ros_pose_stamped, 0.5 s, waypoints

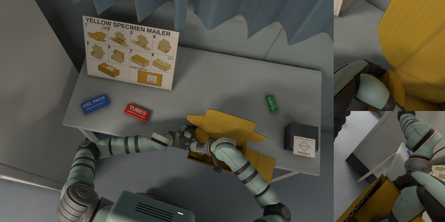R 428 -36 852, 8 4 -100, -7 100 3, 56, tips 11 5 104, 17 75 106, 4 72 106. L 497 -31 854, 13 -94 -32, -83 -28 47, 79, tips 12 4 103, 18 -87 105, 4 -87 105. Base. Camera 130 -23 2070, 33 13 -94, 37 -93 0
right_pose: {position: {x: 0.4284, y: -0.0358, z: 0.8521}, orientation: {x: -0.032, y: 0.998, z: 0.018, w: 0.043}}
right_gripper: {position: 0.0560}
right_thumb: {thumb_x: 0.0115, thumb_y: 0.0051, thumb_z: 0.1044}
right_index: {index_x: 0.0172, index_y: 0.0754, index_z: 0.1058}
right_middle: {middle_x: 0.0037, middle_y: 0.0718, middle_z: 0.1057}
left_pose: {position: {x: 0.4968, y: -0.0315, z: 0.8542}, orientation: {x: 0.730, y: -0.355, z: 0.327, w: 0.484}}
left_gripper: {position: 0.0789}
left_thumb: {thumb_x: 0.0120, thumb_y: 0.0044, thumb_z: 0.1032}
left_index: {index_x: 0.0175, index_y: -0.0871, index_z: 0.1047}
left_middle: {middle_x: 0.0037, middle_y: -0.0870, middle_z: 0.1053}
base: {forward: 0.0000, left: 0.0000, turn_left: 0.000}

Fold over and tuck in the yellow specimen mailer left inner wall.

right_pose: {position: {x: 0.4282, y: -0.0333, z: 0.8370}, orientation: {x: -0.027, y: 0.998, z: 0.041, w: 0.043}}
right_gripper: {position: 0.0420}
right_thumb: {thumb_x: 0.0127, thumb_y: 0.0151, thumb_z: 0.1043}
right_index: {index_x: 0.0172, index_y: 0.0708, index_z: 0.1061}
right_middle: {middle_x: 0.0037, middle_y: 0.0667, middle_z: 0.1049}
left_pose: {position: {x: 0.4970, y: -0.0314, z: 0.8542}, orientation: {x: 0.730, y: -0.355, z: 0.327, w: 0.484}}
left_gripper: {position: 0.0806}
left_thumb: {thumb_x: 0.0121, thumb_y: 0.0088, thumb_z: 0.1032}
left_index: {index_x: 0.0175, index_y: -0.0873, index_z: 0.1055}
left_middle: {middle_x: 0.0036, middle_y: -0.0880, middle_z: 0.1053}
base: {forward: 0.0000, left: 0.0001, turn_left: 0.000}
